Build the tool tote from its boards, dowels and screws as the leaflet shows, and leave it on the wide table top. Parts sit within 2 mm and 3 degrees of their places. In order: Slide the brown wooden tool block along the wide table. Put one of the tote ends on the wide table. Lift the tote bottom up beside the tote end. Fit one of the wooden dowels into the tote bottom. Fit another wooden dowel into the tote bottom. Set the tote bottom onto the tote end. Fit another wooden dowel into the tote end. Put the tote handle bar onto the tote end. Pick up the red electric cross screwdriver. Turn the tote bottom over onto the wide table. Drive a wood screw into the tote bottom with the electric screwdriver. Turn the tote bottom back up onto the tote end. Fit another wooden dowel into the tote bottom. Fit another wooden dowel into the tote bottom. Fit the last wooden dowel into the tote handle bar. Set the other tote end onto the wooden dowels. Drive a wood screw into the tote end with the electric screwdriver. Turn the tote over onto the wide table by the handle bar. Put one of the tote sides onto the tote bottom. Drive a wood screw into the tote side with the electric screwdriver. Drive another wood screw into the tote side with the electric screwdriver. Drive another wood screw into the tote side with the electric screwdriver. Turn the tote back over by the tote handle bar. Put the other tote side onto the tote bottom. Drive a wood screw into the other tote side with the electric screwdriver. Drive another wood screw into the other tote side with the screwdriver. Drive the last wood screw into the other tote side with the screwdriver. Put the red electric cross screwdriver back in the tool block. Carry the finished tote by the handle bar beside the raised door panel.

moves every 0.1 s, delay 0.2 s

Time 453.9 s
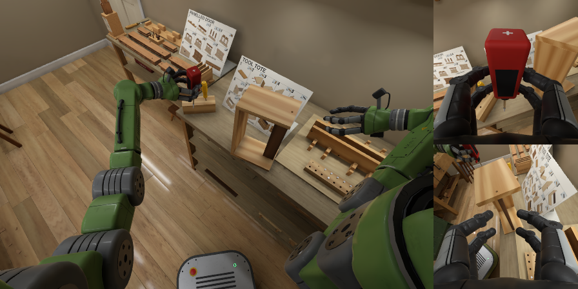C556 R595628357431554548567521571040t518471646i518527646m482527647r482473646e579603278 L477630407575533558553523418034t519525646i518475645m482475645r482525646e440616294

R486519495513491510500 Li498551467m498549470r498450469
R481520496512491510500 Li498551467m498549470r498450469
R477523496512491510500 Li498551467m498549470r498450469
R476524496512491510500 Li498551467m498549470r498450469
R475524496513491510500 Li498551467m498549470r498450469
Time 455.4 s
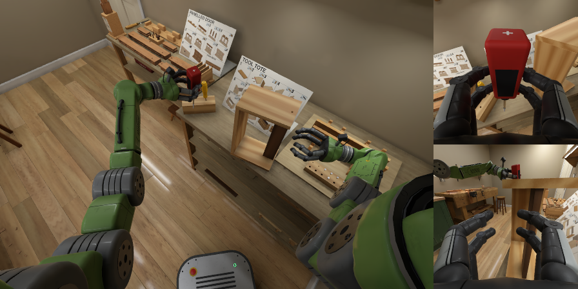C556 R573652353406500533533499594040t518472646i518528646m482527647r482472646e582617285 L477630407575533558553523418034t519525646i518475645m482475645r482525646e440616294

Li498551467m498549470r498450469
Li498551467m498549470r498450469
Li498551467m498549470r498450469
Li498551467m498549470r498450469
Li498551467m498549470r498450469
Li498551467m498549470r498450469 B506503494
R499499499 Li498551467m498549470r498450469 B517509484
Li498551467m498549470r498450469 B529515473
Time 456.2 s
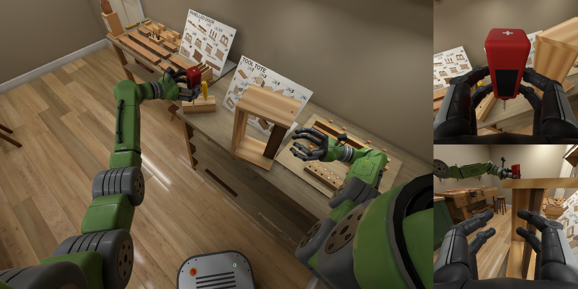C556 R573652354406500533533499594040t518472646i518528646m482527647r482472646e582617284 L477630407575533558553523418034t519525646i518475645m482475645r482525646e440616294

Li498551467m498549470r498450469 B538519466
Li498551467m498549470r498450469 B543521462
Li498551467m498549470r498450469 B543521462
Li498551467m498549470r498450469 B537518467
Li498551467m498549470r498450469 B527513475
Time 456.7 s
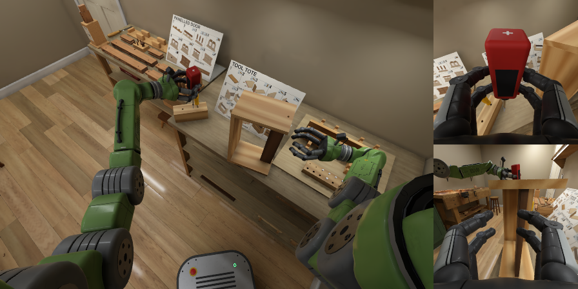C556 R572652355406501533533499594040t518472646i518528646m482527647r482472646e582617286 L476630408575533558553523418034t519525646i518475645m482475645r482525646e440616296

Li498551467m498549470r498450469 B514507487
Li498551467m498549470r498450469
Li498551467m498549470r498450469
Li498551467m498549470r498450469
Li498551467m498549470r498450469
